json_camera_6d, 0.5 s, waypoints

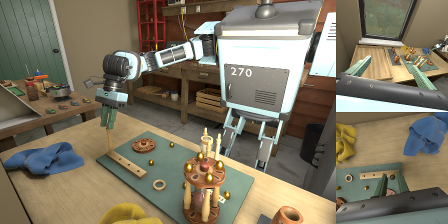R -217 44 636, -19 98 10, -84 -21 50, 25. L 639 -68 348, -82 49 -29, -50 -38 78, 110. Base. Camera 1230, -1 -91 -40
{"right": {"position": [-0.217, 0.044, 0.636], "rotation": [-0.513, -0.012, -0.858, -0.837, -0.214, 0.503], "gripper": 0.025}, "left": {"position": [0.639, -0.068, 0.348], "rotation": [-0.276, -0.786, -0.553, -0.496, -0.376, 0.783], "gripper": 0.110}, "base": [0.000, 0.000, 0.000]}

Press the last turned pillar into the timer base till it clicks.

{"right": {"position": [-0.216, 0.045, 0.636], "rotation": [-0.513, -0.012, -0.859, -0.837, -0.214, 0.503], "gripper": 0.000}, "left": {"position": [0.639, -0.068, 0.348], "rotation": [-0.276, -0.786, -0.553, -0.496, -0.376, 0.783], "gripper": 0.110}, "base": [0.000, 0.000, 0.000]}
